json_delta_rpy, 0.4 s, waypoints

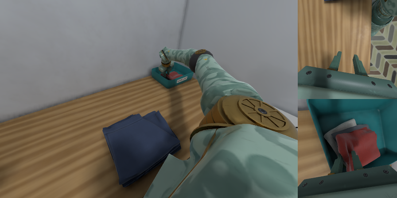R 516 -748 859, 9 -42 -90, -35 -86 36, 26. L 486 224 1033, -6 -25 -97, -82 56 -9, 36. Base. Head -52 42. Camera 170 -66 1262, 46 -58 -67, -79 -62 0

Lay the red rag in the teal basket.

{"right": {"position": {"x": 1.7, "y": 4.5, "z": 8.3}, "rotation": {"roll": 0.0, "pitch": -0.1, "yaw": -0.1}}, "left": {"position": {"x": 0.0, "y": 0.6, "z": -0.5}}, "base": {"forward": 0.0, "left": -0.1, "turn_left": 0.0}}
